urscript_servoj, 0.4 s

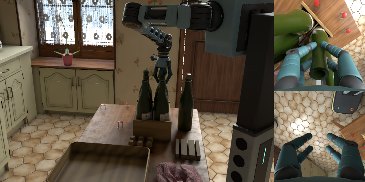R joints 108 110 -105 127 87 -95 -79, 309 -441 393, 0 0 -100, -10 99 0, 33, tips 19 -25 131, 19 25 131, -19 25 131, -19 -25 131. L joints 91 32 -118 108 -98 63 -10, 401 99 245, -1 -1 -100, 5 -100 1, 6, tips 21 9 130, 19 -14 130, -19 -11 130, -19 9 130. Torso joints 866. Base. Camera -685 1125 724, 74 -58 -34, -61 -79 1
servoj([1.8862, 1.9238, -1.8241, 2.2156, 1.5097, -1.6657, -1.3712]) # right
rq_move(179) # right
set_thumb([0.019, -0.025, 0.131]) # right
set_index([0.019, 0.025, 0.131]) # right
set_middle([-0.019, 0.025, 0.131]) # right
set_ring([-0.019, -0.025, 0.131]) # right
servoj([1.5881, 0.5615, -2.0622, 1.8903, -1.7070, 1.0989, -0.1701]) # left
rq_move(240) # left
set_thumb([0.021, 0.009, 0.130]) # left
set_index([0.019, -0.014, 0.130]) # left
set_middle([-0.019, -0.011, 0.130]) # left
set_ring([-0.019, 0.009, 0.130]) # left
set_torso([0.866])
set_base([0.000, 0.000, 0.0000])

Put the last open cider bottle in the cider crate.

servoj([1.8855, 1.9238, -1.8251, 2.2156, 1.5091, -1.6642, -1.3712]) # right
rq_move(180) # right
servoj([1.5813, 0.5588, -2.0638, 1.8832, -1.7135, 1.0940, -0.1711]) # left
rq_move(255) # left
set_thumb([0.020, -0.006, 0.122]) # left
set_index([0.019, 0.010, 0.117]) # left
set_middle([-0.019, 0.013, 0.116]) # left
set_ring([-0.019, -0.013, 0.117]) # left
set_base([0.000, 0.000, -0.0002])
